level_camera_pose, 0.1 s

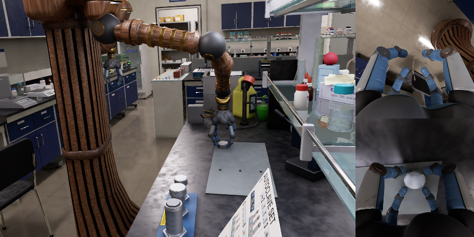R 220 568 1499, 0 100 0, 87 0 49, 72, tips 0 -46 178, 46 0 178, 0 46 178, -46 0 178. L -482 323 2151, 0 100 0, 92 0 -38, 60, tips 0 40 179, 39 0 178, 0 -39 178, -39 0 178. Base. Camera 606, -1 27 96, 100 4 0
R555642625500600500587500549072t500500500i500500500m500500500r500500500 L379581788500600500592500462060t500500500i500500500m500500500r500500500 B500500500

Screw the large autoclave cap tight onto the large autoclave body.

R555644625500600500587500549072 L379581788500600500592500462059
